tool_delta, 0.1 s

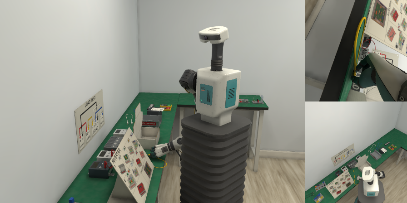R -17 910 1706, -66 49 57, -67 -5 -74, 0, tips 14 36 124, 16 57 126, 7 44 66, -10 41 58, -22 41 53. Base. Camera 920, 0 30 96, 100 1 0

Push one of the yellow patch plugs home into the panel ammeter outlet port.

R495499497500501499500t502513496i502487496m500501498r499501498l500501499 B500500500
